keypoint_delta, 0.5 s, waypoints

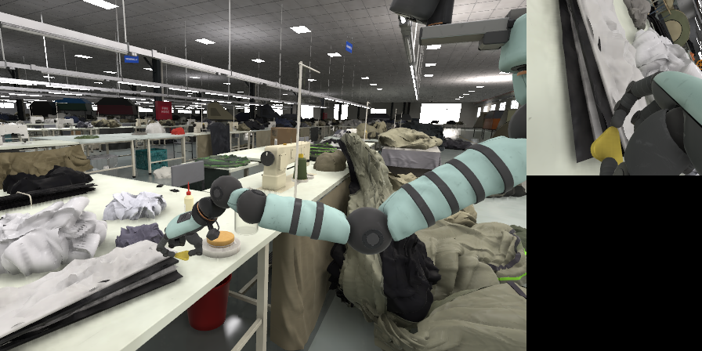R -208 363 716, -7 93 37, -100 -6 -2, 20, tips 16 22 108, 23 69 109, 5 45 64, -12 42 57, -28 39 52. Base. Camera 453, 0 20 98, 100 -2 0

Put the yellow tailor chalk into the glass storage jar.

R558419656491491514521494517t500503499i500497499m500500500r500499501l500499501 B500500500
